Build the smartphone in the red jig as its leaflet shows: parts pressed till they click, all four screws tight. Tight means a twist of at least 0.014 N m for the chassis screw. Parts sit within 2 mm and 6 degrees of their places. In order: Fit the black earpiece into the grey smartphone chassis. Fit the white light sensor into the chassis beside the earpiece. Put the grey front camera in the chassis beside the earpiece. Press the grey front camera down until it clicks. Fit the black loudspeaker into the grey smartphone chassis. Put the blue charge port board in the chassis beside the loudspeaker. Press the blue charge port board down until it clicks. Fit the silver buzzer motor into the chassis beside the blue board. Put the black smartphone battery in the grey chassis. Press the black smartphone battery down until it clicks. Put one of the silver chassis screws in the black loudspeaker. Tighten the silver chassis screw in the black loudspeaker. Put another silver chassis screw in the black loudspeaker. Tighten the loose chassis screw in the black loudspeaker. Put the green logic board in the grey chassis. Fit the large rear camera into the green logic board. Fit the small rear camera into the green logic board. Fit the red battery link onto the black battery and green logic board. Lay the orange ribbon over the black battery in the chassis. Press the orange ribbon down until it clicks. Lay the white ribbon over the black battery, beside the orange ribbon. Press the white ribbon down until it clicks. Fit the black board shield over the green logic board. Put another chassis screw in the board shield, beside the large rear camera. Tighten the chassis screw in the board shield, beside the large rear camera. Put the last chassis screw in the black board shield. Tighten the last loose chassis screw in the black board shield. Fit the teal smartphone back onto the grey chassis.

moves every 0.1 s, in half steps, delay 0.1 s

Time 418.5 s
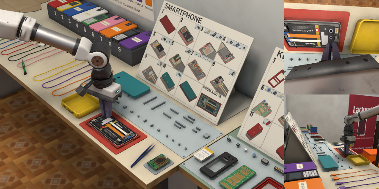C534 R458735569501600502418500557007e374641563

hold
hold
R501508499500508500500
R500508497501548501500
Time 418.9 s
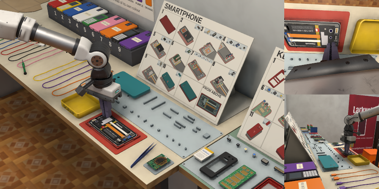C534 R458735569502600502418501557003e374642563

R500508497501592501507
R500508497501620501500
R498508496501626501500
R497508494500626503500
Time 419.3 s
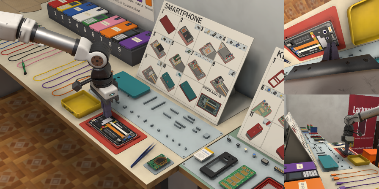C534 R459735569503600502466499594003e373644564

R496508496500626503500
R497508497500626503500
R497508497501626501500
R496508499501626501500
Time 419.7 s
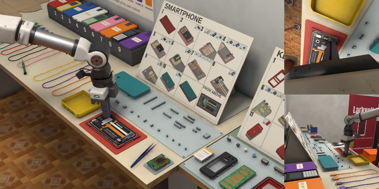C534 R458735568503600500539499592003e372646564

R497508500501626501500
R497508500501626501500
R499508499501626501500
R499508499501626501500
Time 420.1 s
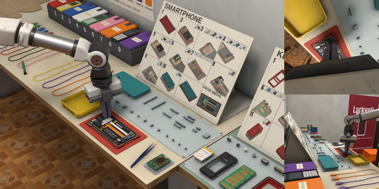C534 R458735568502600499598498521003e371650565

R500508500501626501500
R499508501501626501500
R500508500501626501500
R500508500501626501500
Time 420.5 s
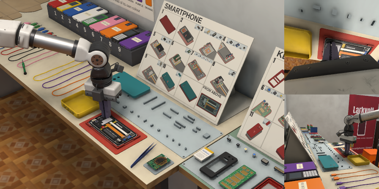C534 R458735568501600499586499449003e371651565

R500508500501618501500
R500508500499578501500
R501508499499534501500
hold
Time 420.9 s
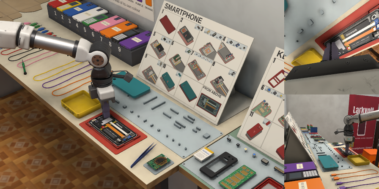C534 R458735568500600500527500404003e371652565

hold
hold
R500506497500502500510
R500504497500502500508
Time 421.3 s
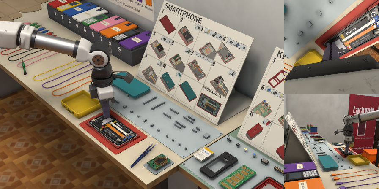C534 R458735568500600500526500404003e371652565

hold
hold
hold
R500502500
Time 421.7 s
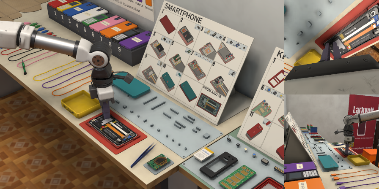C534 R458735568500600500526500403011e371652565

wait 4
R500500500499460499497
R501498499499420499500
R501498499499398499500
R501498499497398500500
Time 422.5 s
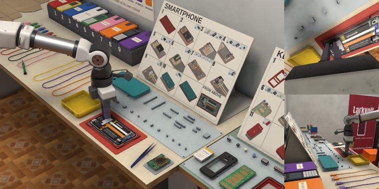C534 R458735568500600500550499413011e371652565

R500502500497396500500
R501506501499402499500
R500506500500436500500
R500504497500474500500
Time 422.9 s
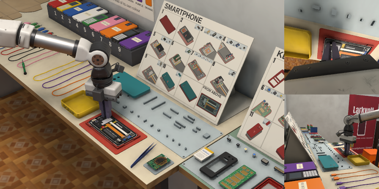C534 R458735568501600499596499472006e371650565

R500504497
hold
hold
R500506497499500499497
R500508497
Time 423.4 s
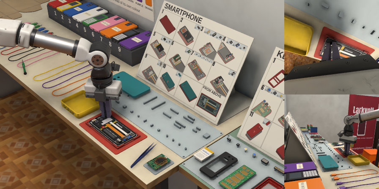C534 R458735568501600500597499477006e371650565

R500510497
R500510497499502501500
hold
hold
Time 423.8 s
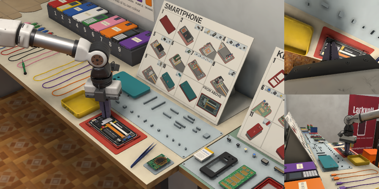C534 R458735568501600499598499478003e371650565

hold
hold
R501510499500502500507
hold
hold
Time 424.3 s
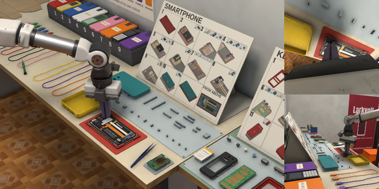C534 R458735568501600500597499478003e371650565

R500510500499542499500
R500510500500582500500
R500510500500604500500
R500510500501606501500
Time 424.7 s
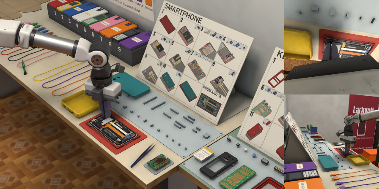C534 R458735568501600499579499439003e371651565

R500510500501606501500
R500510500501600501500
R500510500499566501500
R499510499499530501500
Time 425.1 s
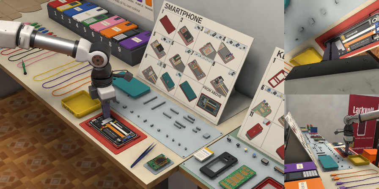C534 R458735568500600500532500405003e371652565

hold
hold
hold
R501506499499502501510
R501504499499502501508
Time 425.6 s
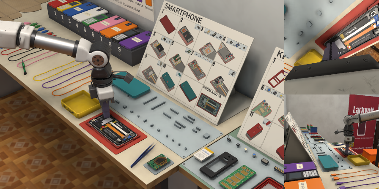C534 R458735568500600500526500404003e371652565

hold
R499504499
hold
hold
hold
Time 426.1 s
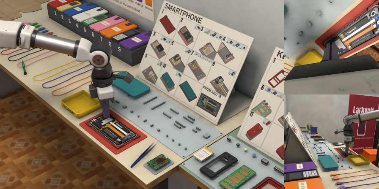C534 R458735568499600500526500403003e371652565

hold
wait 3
R501498499499500499540
R501492499499500499540
R501480501500498500540
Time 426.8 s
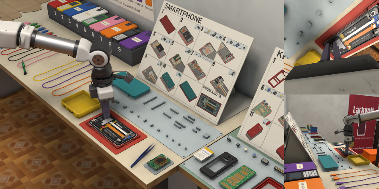C534 R458734568500600499526499404011e371652565

R503472511500488500540
R512476538500456500540
R522486566500424500540
R531494585500402500540
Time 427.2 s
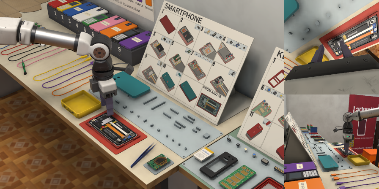C534 R459730573500600499544499410051e371650565

R534498590501392499500
R533500592501388499500
R533500592500388497500
R534500593499390499500
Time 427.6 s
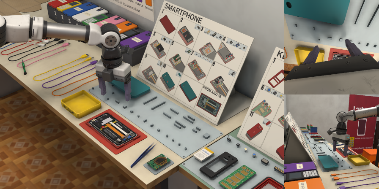C534 R467729593501600499596499474091e382652566

R534500593499390499500
R534500588500394500500
R529500581501402499500
R523500561501426499500
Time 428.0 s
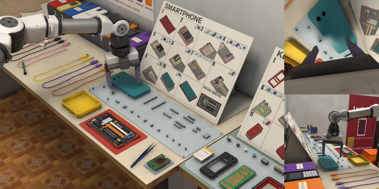C534 R473729609501600499593499538091e393655565

R513504542501452499500
R507504520501476499500
R502502507
hold
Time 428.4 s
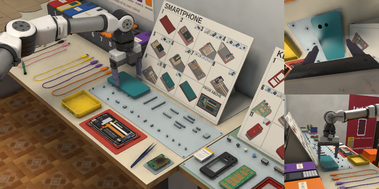C534 R475730616502600499577499564091e401658564

hold
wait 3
R500506500499500501500
R501512501
R501518501500500503500
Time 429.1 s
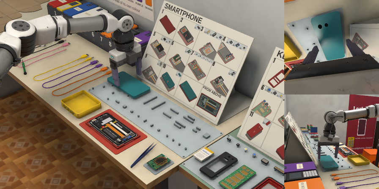C534 R475730616502600500577498564091e401658564

R499518501500500503500
R499518501500500503500
R499516501500500503500
R500510500
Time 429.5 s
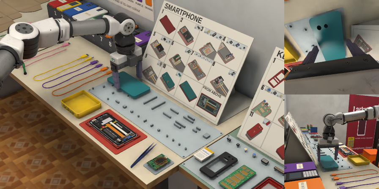C534 R475734616500600499577500564091e404660564

R500504500
R500502500
hold
hold
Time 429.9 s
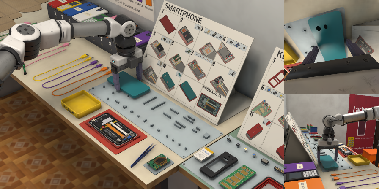C534 R475735616500600499577501564091e404660564

hold
R499500499500500500460
R499500499500500500460
R499500499500500500460
hold
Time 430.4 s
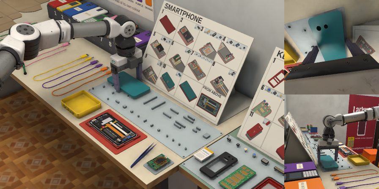C534 R475735616500600499577501564084e404660564

R500500500500500500460
R500500500500500500490
R500500500500500500490
R500500500500500500490
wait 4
R500486500
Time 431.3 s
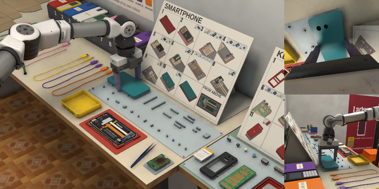C534 R475735616500600499577501564080e403660564

R500472494
R494464468
R488470435
R483482409
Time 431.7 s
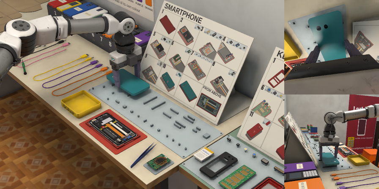C534 R474730612500600500577500564080e401657564

R481492396
R479500389
R479502386
R480502385
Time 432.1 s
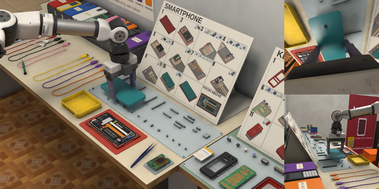C534 R470729589500600500577500564080e386648565

R480500385
R479500386
R479502389
R481506393
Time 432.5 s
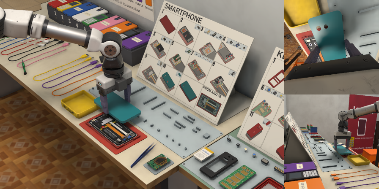C534 R466729566499600500577500564080e380642564

R484510404
R490518437
R496524472
R500520494
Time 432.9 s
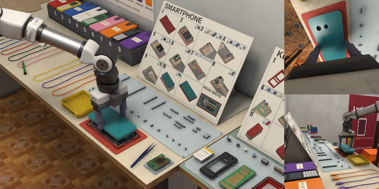C534 R463732553499600500577500564080e380642564

hold
hold
hold
hold
hold
